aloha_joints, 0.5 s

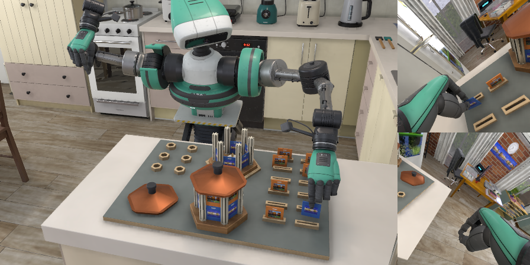R joints 147 79 -84 116 -85 105 -137, 399 -325 287, 0 0 -100, 99 -12 0, 0, tips 13 41 123, 19 51 125, 6 44 68, -10 41 60, -21 40 55. L joints -56 126 61 57 107 -46 -2, 701 463 79, 10 0 -99, -99 0 -10, 0, tips 15 -39 124, 17 -53 126, 6 -43 69, -9 -41 61, -21 -40 55. Torso joints 185. Base. Camera 1543 412 718, -85 -25 -47, -27 96 -3
[-0.970, 2.195, 1.067, 0.987, 1.874, -0.809, -0.026, 0.00, 0.015, -0.039, 0.124, 0.017, -0.053, 0.126, 0.006, -0.043, 0.069, -0.009, -0.041, 0.061, -0.021, -0.040, 0.055, 2.569, 1.378, -1.463, 2.028, -1.485, 1.837, -2.392, 0.00, 0.013, 0.041, 0.123, 0.019, 0.051, 0.125, 0.006, 0.044, 0.068, -0.010, 0.041, 0.060, -0.021, 0.040, 0.055, 0.185, 0.000, 0.000, 0.000]

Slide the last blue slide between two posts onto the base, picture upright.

[-0.894, 2.080, 1.159, 1.173, 1.991, -0.947, -0.359, 0.00, 0.016, -0.047, 0.122, 0.018, -0.044, 0.124, 0.006, -0.043, 0.065, -0.010, -0.042, 0.058, -0.021, -0.041, 0.053, 2.569, 1.378, -1.463, 2.028, -1.485, 1.837, -2.392, 0.00, 0.015, 0.044, 0.122, 0.019, 0.048, 0.124, 0.006, 0.044, 0.068, -0.010, 0.041, 0.060, -0.021, 0.040, 0.055, 0.185, 0.000, 0.000, 0.000]
